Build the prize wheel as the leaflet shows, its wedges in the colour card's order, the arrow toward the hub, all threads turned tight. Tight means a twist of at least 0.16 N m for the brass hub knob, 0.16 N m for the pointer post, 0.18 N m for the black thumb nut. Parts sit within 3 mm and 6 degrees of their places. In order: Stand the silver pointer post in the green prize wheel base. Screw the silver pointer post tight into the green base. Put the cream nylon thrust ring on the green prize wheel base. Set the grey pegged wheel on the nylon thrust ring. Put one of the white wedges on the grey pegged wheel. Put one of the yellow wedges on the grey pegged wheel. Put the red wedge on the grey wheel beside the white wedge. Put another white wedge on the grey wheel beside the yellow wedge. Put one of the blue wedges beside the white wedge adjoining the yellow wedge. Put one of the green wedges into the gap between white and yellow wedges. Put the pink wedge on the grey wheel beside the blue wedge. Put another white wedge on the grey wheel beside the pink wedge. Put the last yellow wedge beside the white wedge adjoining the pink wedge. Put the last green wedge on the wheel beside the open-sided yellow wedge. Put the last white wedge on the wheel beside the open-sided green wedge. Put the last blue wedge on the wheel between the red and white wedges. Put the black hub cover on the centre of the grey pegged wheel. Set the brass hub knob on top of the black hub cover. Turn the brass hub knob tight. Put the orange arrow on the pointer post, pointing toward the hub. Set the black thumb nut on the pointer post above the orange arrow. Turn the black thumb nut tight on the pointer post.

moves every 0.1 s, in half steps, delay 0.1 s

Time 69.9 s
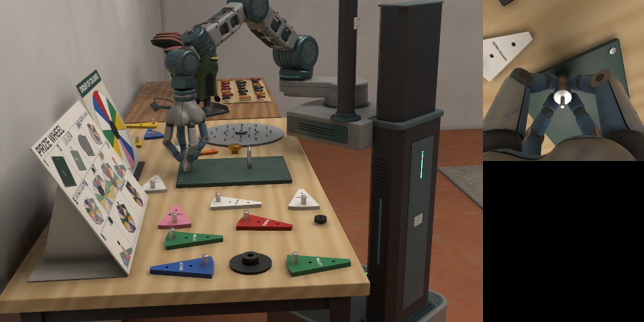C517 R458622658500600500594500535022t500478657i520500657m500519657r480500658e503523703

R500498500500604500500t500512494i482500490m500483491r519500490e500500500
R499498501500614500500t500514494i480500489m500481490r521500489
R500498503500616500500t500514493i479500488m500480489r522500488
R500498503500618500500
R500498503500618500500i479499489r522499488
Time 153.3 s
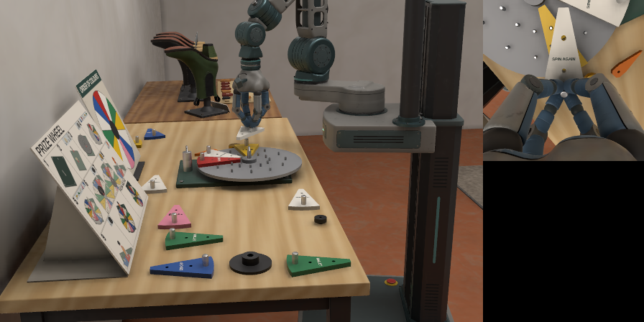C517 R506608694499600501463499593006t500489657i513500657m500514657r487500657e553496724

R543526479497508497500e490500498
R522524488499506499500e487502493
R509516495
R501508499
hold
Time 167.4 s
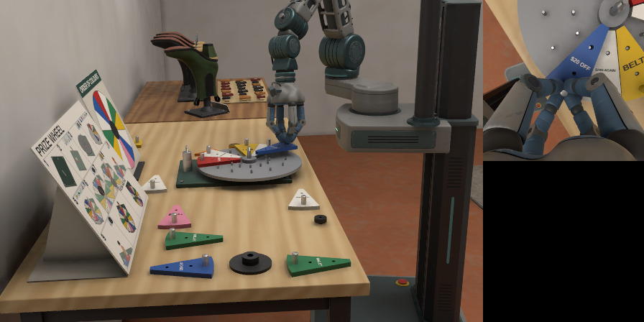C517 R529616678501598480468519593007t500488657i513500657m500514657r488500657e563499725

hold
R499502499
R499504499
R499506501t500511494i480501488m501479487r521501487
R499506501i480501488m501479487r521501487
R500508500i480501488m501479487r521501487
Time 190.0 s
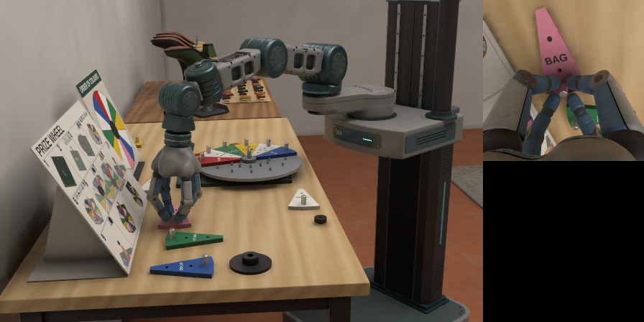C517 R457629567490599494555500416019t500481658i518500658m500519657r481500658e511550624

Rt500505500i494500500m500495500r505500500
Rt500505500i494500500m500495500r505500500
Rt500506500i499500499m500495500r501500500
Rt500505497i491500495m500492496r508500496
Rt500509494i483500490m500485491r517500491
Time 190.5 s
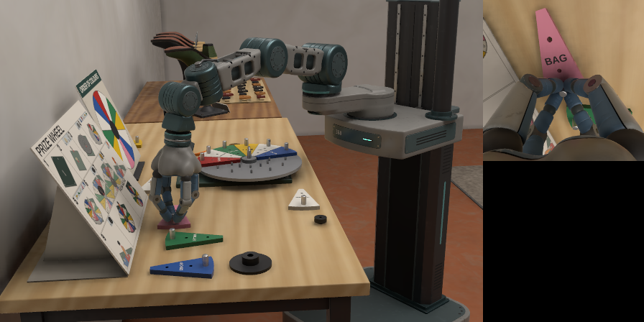C517 R457629567490599493555500416009t500487659i513500659m500515658r485500659e511550624

Rt500513491i477500486m500478486r523500486
R500498500m500479487
R500482500i479500487r521500487
R503464503500496500500
R515448516500486500500
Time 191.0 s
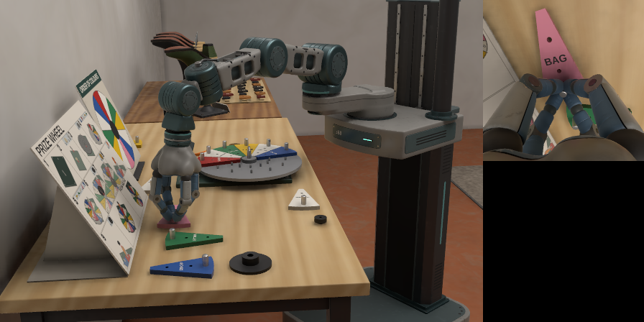C517 R457627567490599494555500416007t500488657i512500657m500513657r486500657e511549624

R531444536500476500500
R552452558500466500500
R571464576500460500500
R582478585501458499500
R585488587501458499500e541432593
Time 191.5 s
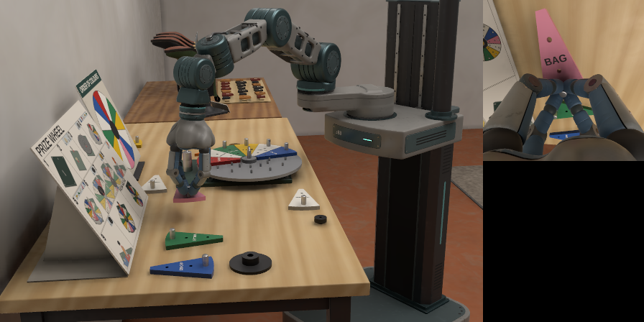C517 R468615578491599491573501432007t500488657i512500657m500513657r486500657e516530639

R584494589500456497500e538446593
R584498589500456497500
R585500590501456499500
R585500587501456499500
R584500589501458499500
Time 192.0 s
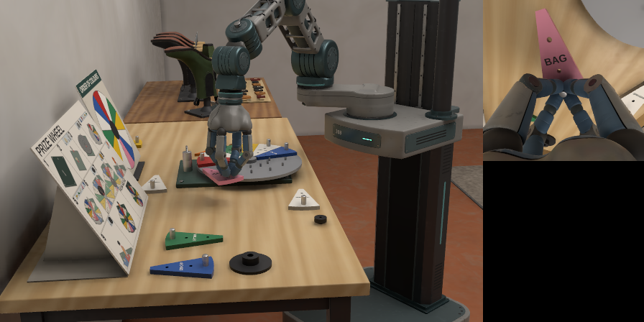C517 R491614602495599488594501466007t500488657i512500657m500513657r486500657e528515663

R582500590501458499500
R582500590501456499500
R581500589503456497500
R576500593503458497500
R575500594501458499500
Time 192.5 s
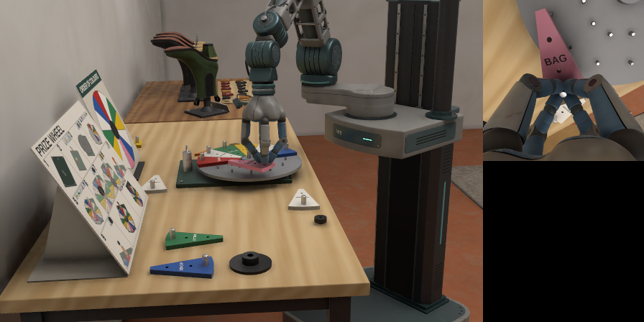C517 R513614625500599487600501505007t500488657i512500657m500513657r486500657e541504683

R568500598501458499500
R559500598501458499500
R545500589501464499500
R534500577501470499500e537494556
R522502559501478499500e531500542
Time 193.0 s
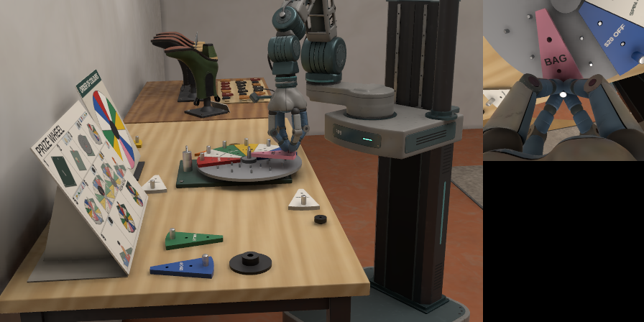C517 R530614650504599488591501541007t500488657i512500657m500513657r486500657e552498702

R516502543501484499500e523502528
R508502526501490499500
R505502514501494499500
hold
hold
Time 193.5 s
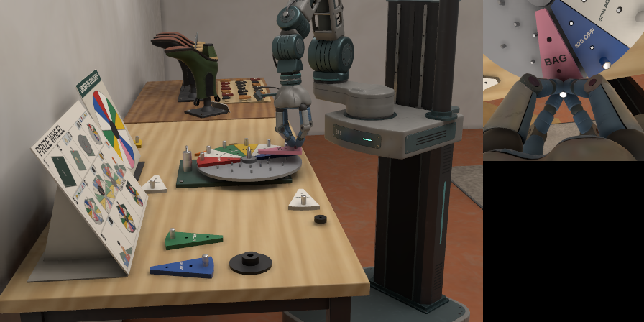C517 R534614661507599490585500553007t500488657i512500657m500513657r486500657e558498709

R500500500
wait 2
R497502500501498501500
R497506500503498503500
R497508500506498503500
R497508500
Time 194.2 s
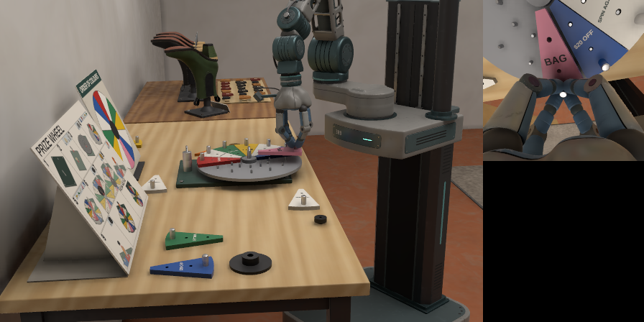C517 R534615661506599491584500554007t500488657i512500657m500513657r486500657e557498709

hold
R499502501501500501500
hold
hold
Rt500511494i480500488m500479487
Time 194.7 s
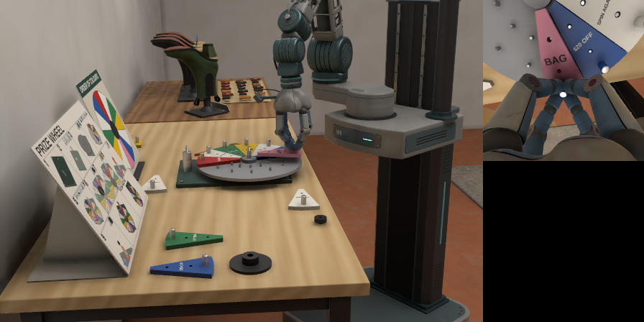C517 R534616661505600493584500555007t500488657i512500657m500513657r486500657e557498707

R500502500
R501504499
R500506500
R500508500
R500508500
R500508500
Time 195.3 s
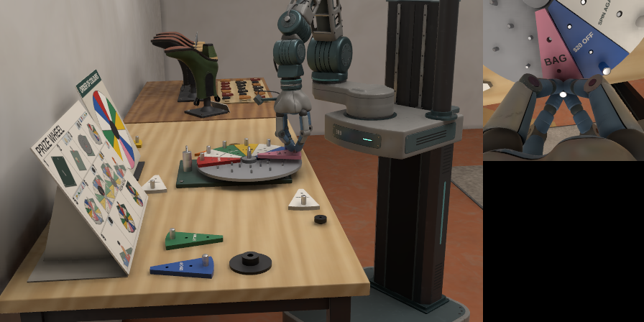C517 R534618661505600493584499555007t500488657i512500657m500513657r486500657e556499706

R500508500
R500508500
R499508499
R500508497
R500506497500502500500
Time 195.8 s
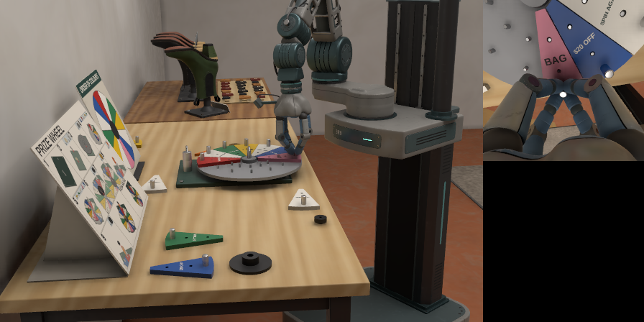C517 R534620661505600493584499555007t500488657i512500657m500513657r486500657e555499704

R500502500
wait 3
Rt500509495i485500491m500484490r516500491
Rt500503498i495500497m500494497r506500497
Rt500499500i501500500m500501500r499500500
Rt500497500i503500500m500503500r497500500
Rt500495500i505500500m500505500r495500500
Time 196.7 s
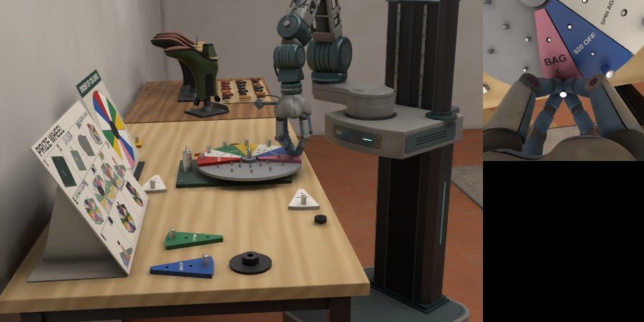C517 R534621661505600493584499554010t500486657i513500658m500515658r485500658e554499704

Rt500491500i510500500m500508500r492500500
Rt500493500i508500500m500506500r494500500
Ri505500500r497500500
R500496500m500501500
R500482500
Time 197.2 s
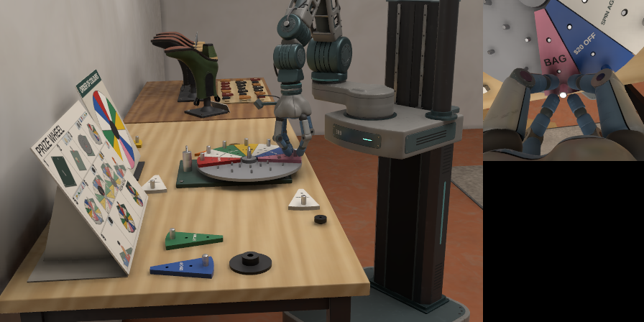C517 R534621661505600493584499554026t500478657i522500658m500522657r478500658e554499704

R500464497500502500500
R498450489501512499500
R489444474503526497500
R480456447504538499500
R473474419504546499500
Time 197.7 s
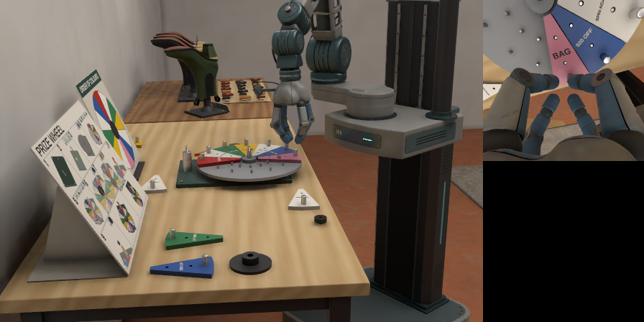C517 R532609657505600494590498543026t500478657i522500658m500522657r478500658e557497709

R472490397504552499500
R478496386504556499500
R492500381506558500500
R504500378504558502500e477526409
R512500379503558500500e483532409
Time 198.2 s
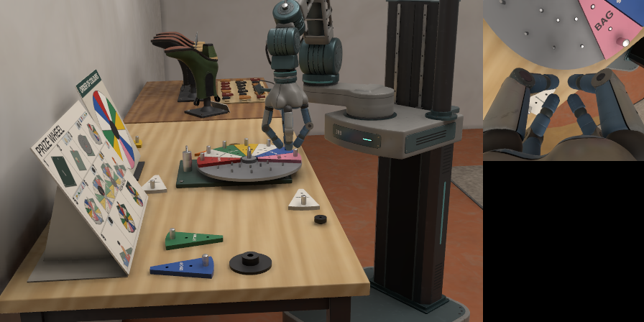C517 R527607629503600497600497494026t500478657i522500658m500522657r478500658e548501689

R519502383503558500500
R519508383503558500500
R519516386503556503500
R517528404503552503500
R515540425500544503500
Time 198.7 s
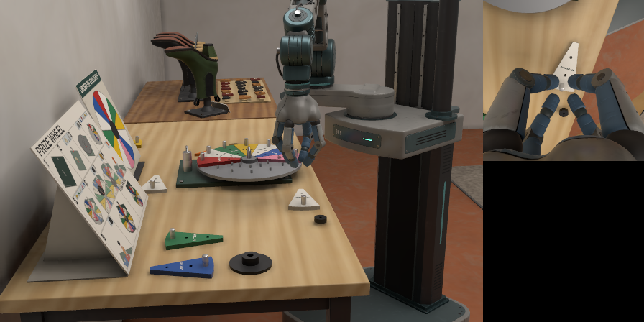C517 R531609598501600500584499445026t500478657i522500658m500522657r478500658e544510663

R508544456499534501500
R503540480499524501500
R500524494499514501500
hold
hold
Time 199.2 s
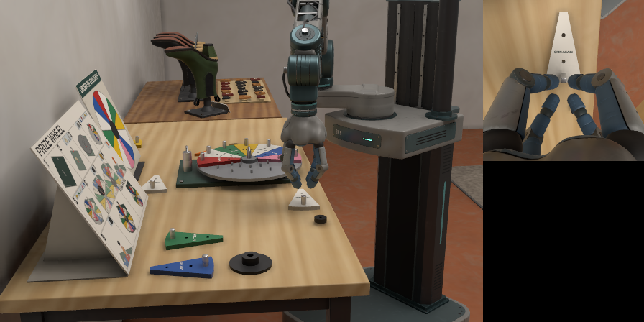C517 R533618589500600500568500427026t500478657i522500658m500522657r478500658e544516651

hold
R500516500
R500532500
R499542501
R499540501e499526490
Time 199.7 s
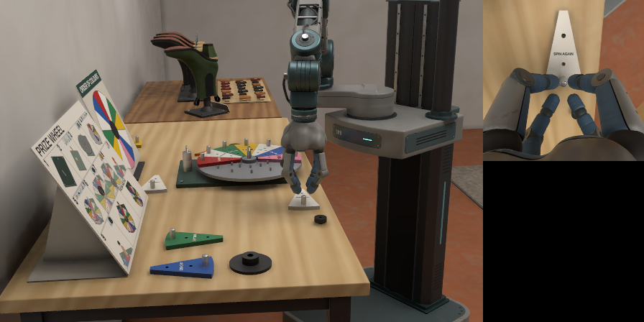C517 R533623589500600500568500427026t500478657i522500658m500522657r478500658e544518650

R500532500
R501520501
hold
R500502500
hold
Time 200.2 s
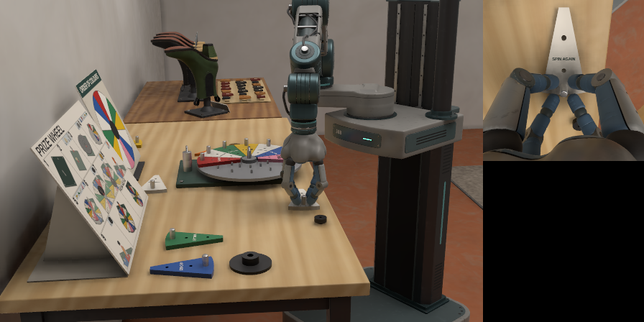C517 R533629590500600500568500427026t500478657i522500658m500522657r478500658e543522648

hold
Rt500504501i495500500m500495500r505500500
hold
Rt500504500i495500500m500495500r505500500
Rt500506500i494500500m500495500r505500500
Rt500506500i495500500m500495500r505500500
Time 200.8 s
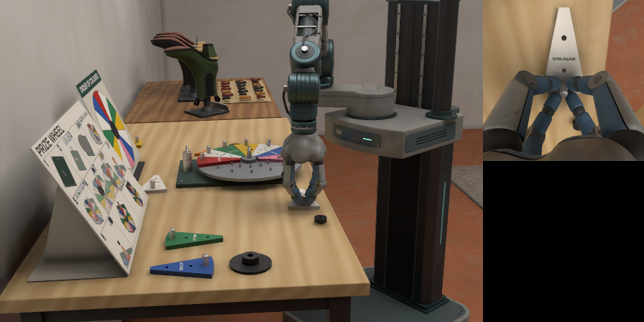C517 R533629590500600500568500427017t500482658i517500658m500517658r483500658e543522648

Rt500505500i494500500m500495500r505500500
Rt500506500i494500500m500495500r506500500
Rt500504498i494500497m500494497r506500497
Rt500509495i487500492m500487492r513500492
Rt500513491i479500486m500479486r521500486
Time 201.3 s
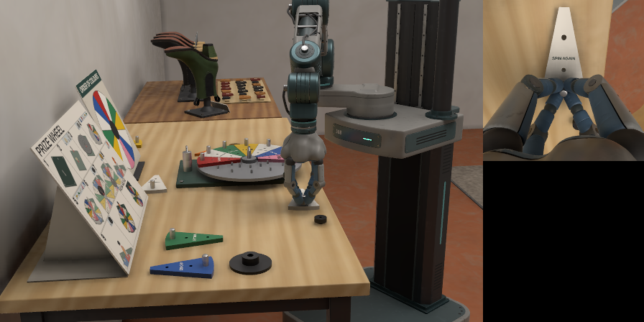C517 R533629590500600500568500427008t500487658i513500659m500514658r486500659e543522648

R500490500501498499500t500514492m500479487
R500472500501496499500t500513492
R498456510500488500500m500480488
R498444530500472500500
R497446558500456500500
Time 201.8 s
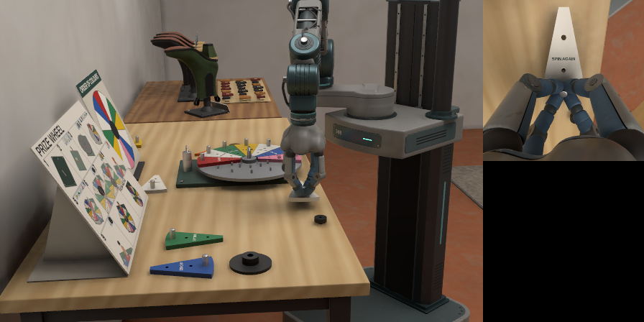C517 R533622591500600500573500432007t500488657i512500657m500513657r487500657e543519650

R496458586500444500500
R494472605500438500500
R494484616501436499500
R494494616501436499500
R494498616503438500500
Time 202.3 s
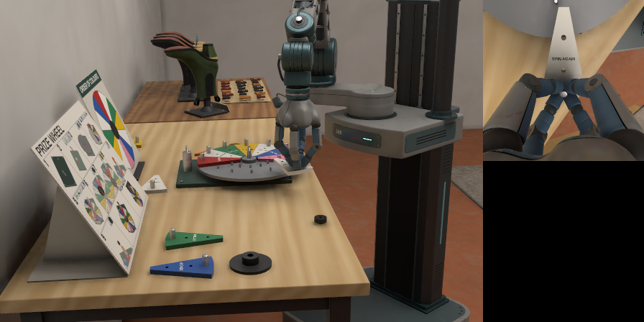C517 R532614616500600500598500478007t500488657i512500657m500513657r487500657e546507671

R494500607501442501500
R496500592500450500500
R497500569501462499500
R497500549503472500500e512494536
R498502532503480500500e511500523
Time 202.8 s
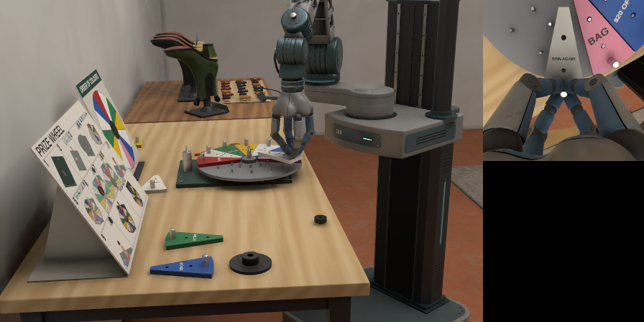C517 R531614640500600500597500523007t500488657i512500657m500513657r487500657e550501690

R499502523501488499500
R500500511500494500500
hold
R500500500
hold
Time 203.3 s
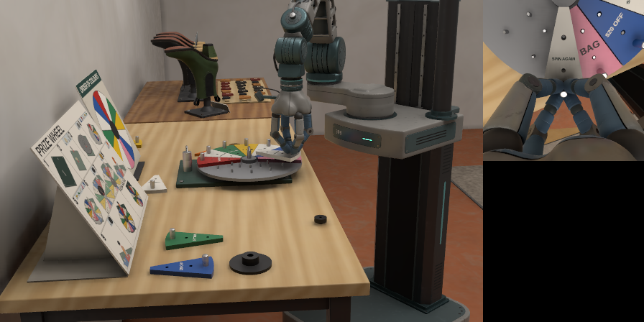C517 R530614644500600500595500531007t500488657i512500657m500513657r487500657e552501694

hold
R500502500
R500506500
R500510500
R500512500
R500512500
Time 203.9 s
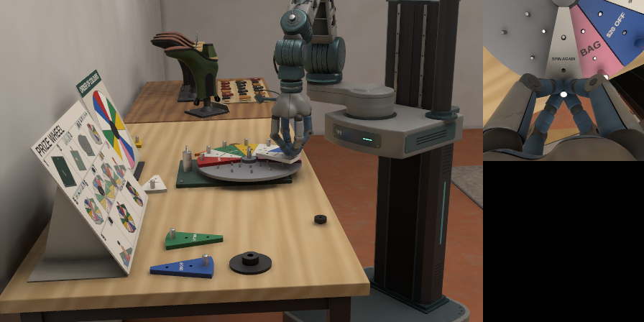C517 R530616644500600500595500531007t500488657i512500657m500513657r487500657e551501693

R500512500
R500510500
R501510499
R501510499
R500510500
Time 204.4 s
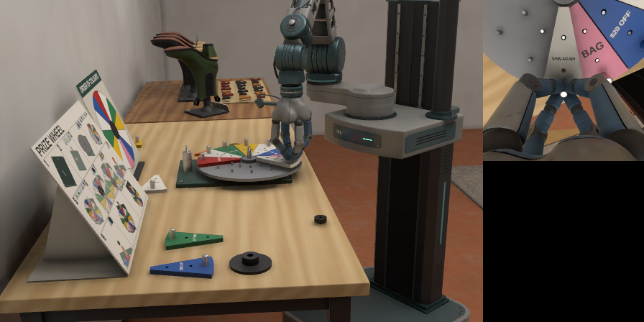C517 R531619644500600500595500531007t500488657i512500657m500513657r487500657e550502691

R499508501t500512494i479500487
R500508500
hold
hold
R500500500
Ri480500488m500481489
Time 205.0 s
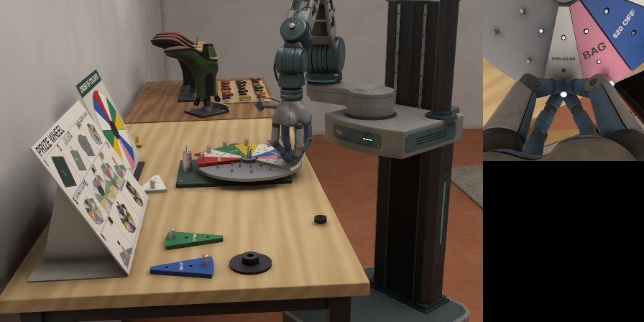C517 R530621644500600500595500531007t500487657i513500657m500514657r487500657e550503689

Rt500506497i490500495m500491495r509500495
Rt500499500i501500500m500501500r499500500
Rt500498500i502500500m500502500r498500500
Rt500496500i504500500m500504500r496500500
Rt500492500i508500500m500508500r492500500
Rt500492500i508500500m500508500
Rt500495500m500505500r495500500
Ri502500500
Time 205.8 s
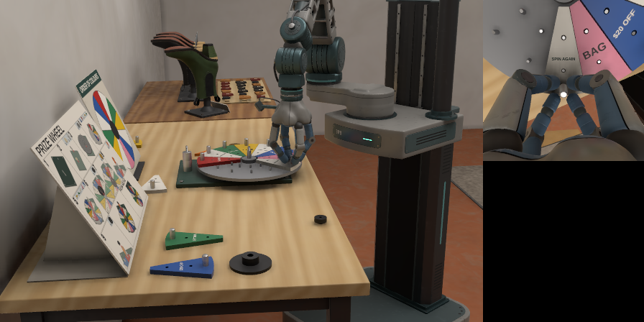C517 R530621644500600500595500531024t500478657i521500658m500522657r479500658e550503689

R500488500
R500468500
R495452494500518500500
R488446484500544503500
R474460481498558504500
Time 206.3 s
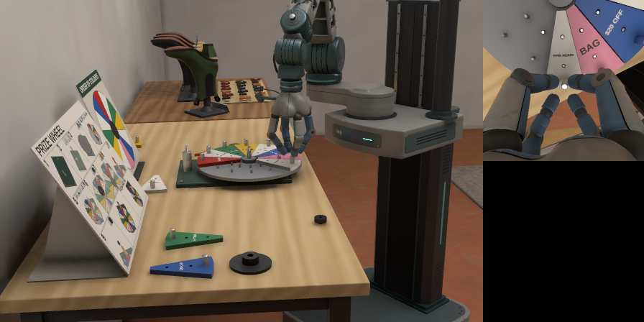C517 R530613643500600500598500522026t500478657i522500658m500522657r478500657e551501693

R461480488498560504500
R443496510497568503500
R428500535497582503500
R418500556496594504500
R416500565494600505500e492508529
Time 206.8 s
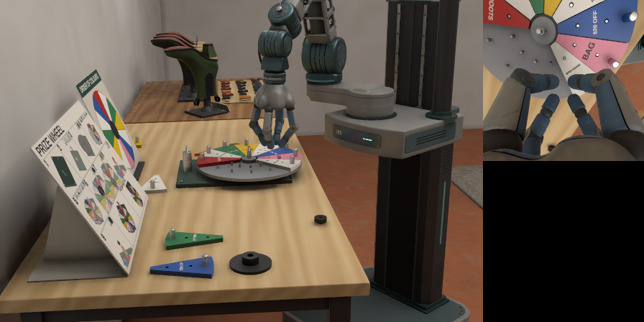C517 R516609646496600499590503457026t500478657i522500658m500522657r478500657e549501695

R416500568493604507500
R417500573491604505500
R416500571489604505500
R417500573489606505500
R419500574489606505500
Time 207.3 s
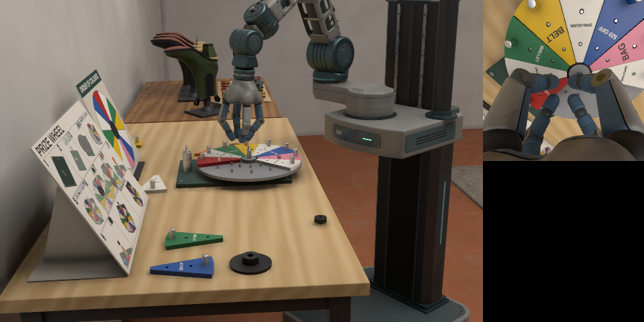C517 R493609665490599498516499401026t500478657i522500658m500522657r478500657e545502702

R419500571487604504500
R419500571484604504500e475514526
R417498573483604505500e470520526
R417500573483604505500e468520525
R419500571481604504500
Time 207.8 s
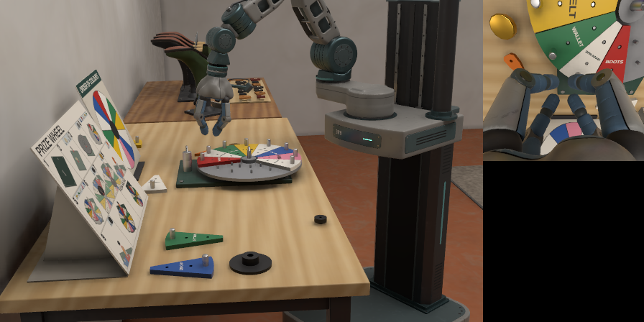C517 R471609685484599497428486432026t500478657i522500658m500522657r478500657e538505709

R419500571480604502500
R417500573479604504500
R419500571479602504500
R419500571476602504500
R419500571476602504500e455532528
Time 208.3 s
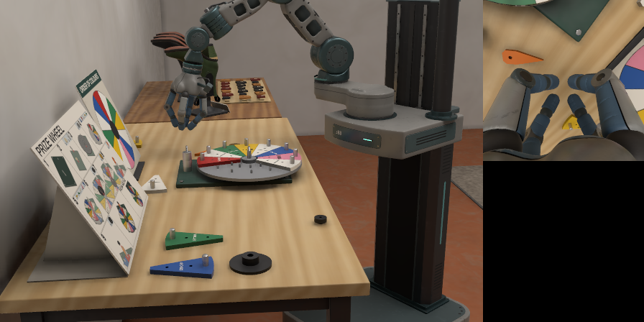C517 R449609704479598496404480522026t500478657i522500658m500522657r478500657e527511715

R417500573474604502500e452536528
R417500573473604503500e452538528
R416502571472602505500
R419504571470600503500
R419508571469600502500
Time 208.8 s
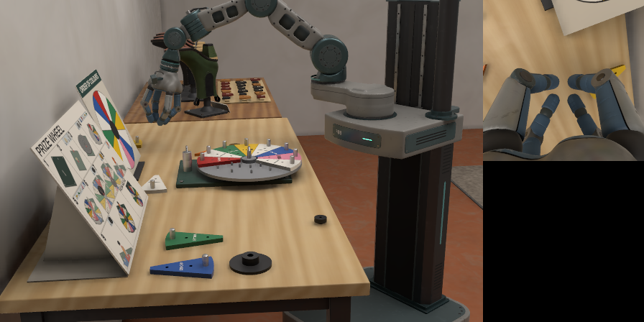C517 R427610723473596495464495593026t500478657i522500658m500522657r478500657e514520723

R420514567469598502500
R426522564469594502500
R443530551474578502500
R464536531480560502500
R480528514487536501500
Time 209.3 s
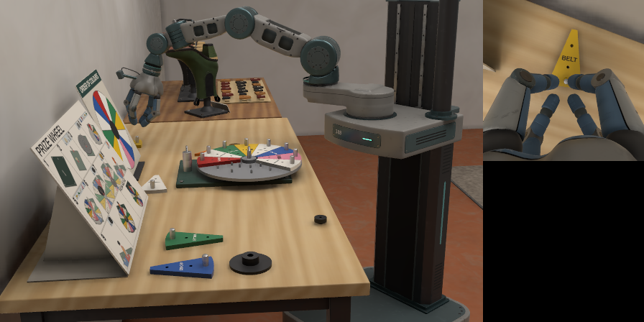C517 R409615740468595494543520588026t500478657i522500658m500522657r478500657e499537729

R493512504494516503500
hold
hold
hold
hold
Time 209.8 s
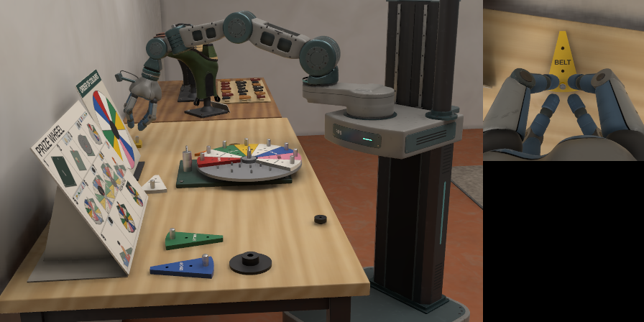C517 R408618741466594494553524581026t500478657i522500658m500522657r478500657e498540729

R499498499
hold
R500500497
R500500497
hold
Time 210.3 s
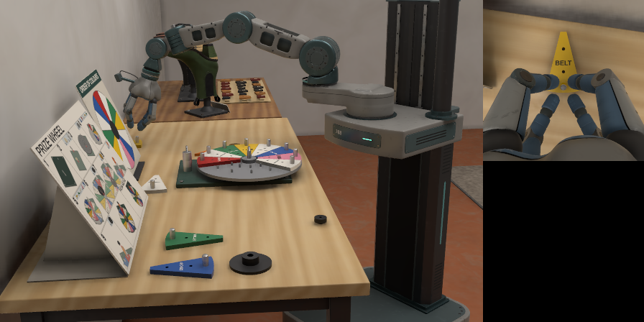C517 R407618740466594494553524581026t500478657i522500658m500522657r478500657e498540729

hold
R501516501
R501534501e496522507
R501544501
R501542501
R500532500
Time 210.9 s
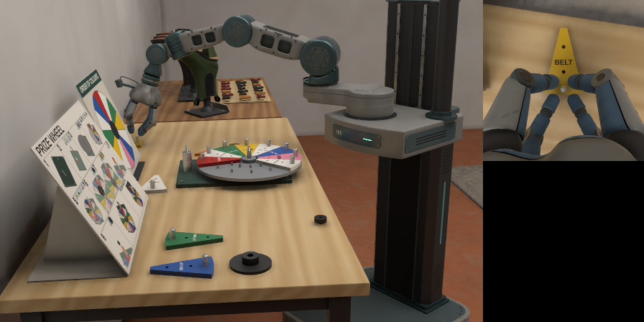C517 R407624741466594494553524581026t500478657i522500658m500522657r478500657e497543730

R500520500
hold
hold
R500500500
hold
